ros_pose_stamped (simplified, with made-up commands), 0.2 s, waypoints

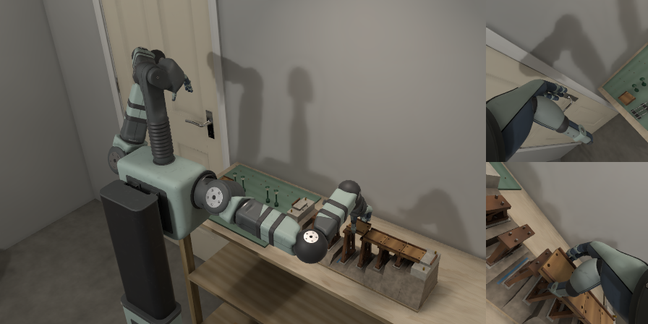R 430 -487 1026, 1 -1 -100, 100 -4 1, 53, tips 13 8 105, 20 74 106, 5 73 105, -8 36 47. L 482 326 1309, 0 0 -100, -100 0 0, 81, tips 13 10 103, 18 -89 104, 3 -89 105, -11 -90 102. Base. Camera -802 -1002 2092, 66 54 -52, 60 -80 -6
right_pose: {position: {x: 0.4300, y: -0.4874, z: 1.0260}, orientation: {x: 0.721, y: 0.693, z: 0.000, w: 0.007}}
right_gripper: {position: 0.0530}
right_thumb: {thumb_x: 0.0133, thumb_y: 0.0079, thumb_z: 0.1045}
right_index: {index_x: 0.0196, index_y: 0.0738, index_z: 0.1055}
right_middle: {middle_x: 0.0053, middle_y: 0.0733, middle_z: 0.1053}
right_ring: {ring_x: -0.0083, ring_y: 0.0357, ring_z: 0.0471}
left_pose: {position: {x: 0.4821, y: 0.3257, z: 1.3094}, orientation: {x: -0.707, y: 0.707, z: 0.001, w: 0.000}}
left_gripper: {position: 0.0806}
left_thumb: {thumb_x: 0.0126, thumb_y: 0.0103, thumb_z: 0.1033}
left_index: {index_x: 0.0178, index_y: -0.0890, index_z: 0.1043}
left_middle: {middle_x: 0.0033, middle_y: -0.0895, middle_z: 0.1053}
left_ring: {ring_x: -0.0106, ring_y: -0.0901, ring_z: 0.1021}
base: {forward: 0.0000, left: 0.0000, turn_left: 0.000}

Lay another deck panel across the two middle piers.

right_pose: {position: {x: 0.4298, y: -0.4887, z: 1.0154}, orientation: {x: 0.721, y: 0.693, z: 0.000, w: 0.007}}
right_gripper: {position: 0.0393}
right_thumb: {thumb_x: 0.0136, thumb_y: 0.0236, thumb_z: 0.1033}
right_index: {index_x: 0.0190, index_y: 0.0662, index_z: 0.1055}
right_middle: {middle_x: 0.0052, middle_y: 0.0637, middle_z: 0.1042}
right_ring: {ring_x: -0.0083, ring_y: 0.0349, ring_z: 0.0479}
left_pose: {position: {x: 0.4823, y: 0.3260, z: 1.3092}, orientation: {x: -0.707, y: 0.707, z: 0.000, w: 0.000}}
base: {forward: 0.0000, left: -0.0009, turn_left: 0.000}
